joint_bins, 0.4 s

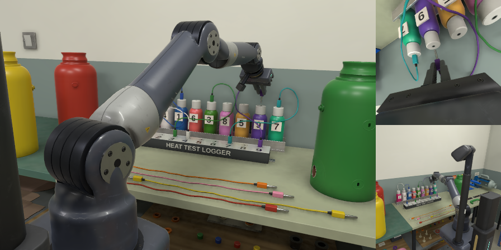R joints 14 63 25 1 42 0, 855 -202 233, 74 -18 -65, 25 97 1, 12. Torso joints 432. Base. Camera -308 -289 375, 92 31 -25, 32 -95 2

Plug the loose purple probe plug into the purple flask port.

127 128 133 124 122 131 0 128 128 128 128
